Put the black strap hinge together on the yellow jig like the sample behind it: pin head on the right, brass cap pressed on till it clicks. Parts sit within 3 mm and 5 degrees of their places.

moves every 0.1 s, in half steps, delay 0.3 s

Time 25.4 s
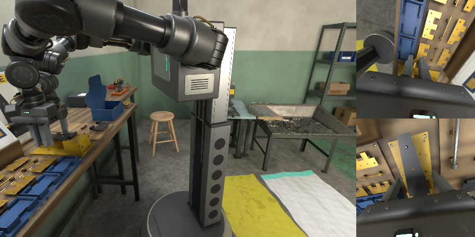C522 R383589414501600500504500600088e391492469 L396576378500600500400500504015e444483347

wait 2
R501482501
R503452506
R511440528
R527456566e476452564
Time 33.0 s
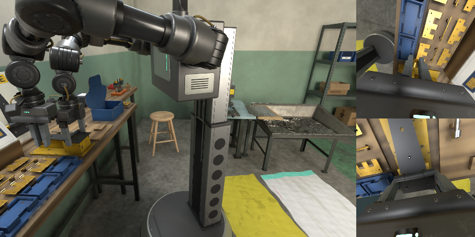C522 R401588413500600500504500600090e392490467 L396575378500600500400500504015e444482347

hold
hold
hold
hold
R501486501
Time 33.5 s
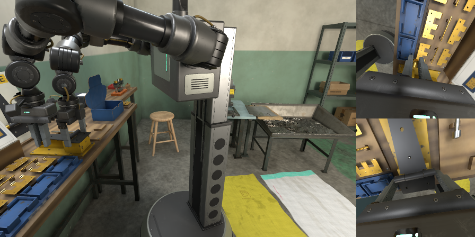C522 R401589413500600500504500600099e392490467 L396575378500600500400500504015e444482347

R500460503
R489446520
R469454551500498500500
R454476578e465470578
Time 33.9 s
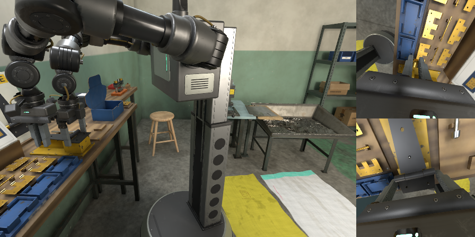C522 R401587413500600500504500600099e392490467 L396575378500600500400500504015e444482347

R444492591
R442504592
R445512589
R459524569
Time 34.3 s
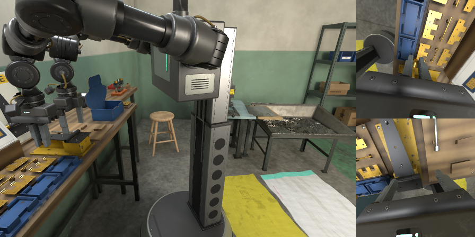C522 R395579424500600500503500600099e388483477 L396575378500600500400500504015e444482347

R479536538
R492536514
R499520501
hold
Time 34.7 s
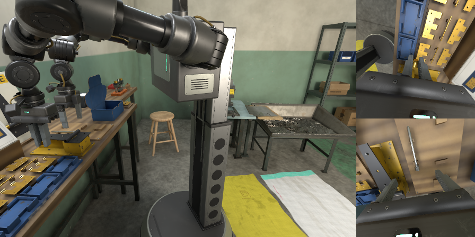C522 R385583440500600500503500600099e382483493 L396575378500600500400500504015e444482347

hold
hold
R500500500
hold
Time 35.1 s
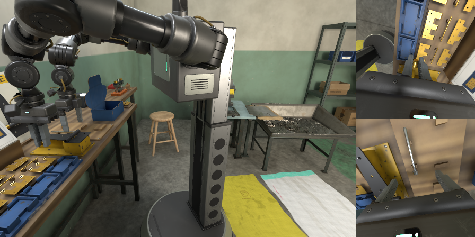C522 R384586440500600500503500600099e381486494 L396575378500600500400500504015e444482347

R500512500500500500460
R500534500500500500460
R500548500500500500460e499530487
R500550500500500500460
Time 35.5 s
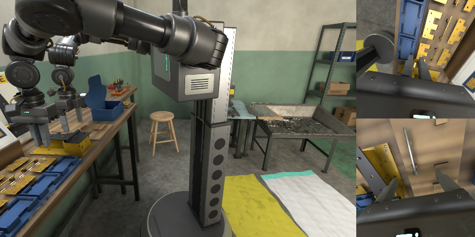C522 R384587440500600500503500600099e381486494 L396575378500600500400500504015e444482347

R501536499500500500460
R501518501500500500461
R500502500
R500498500
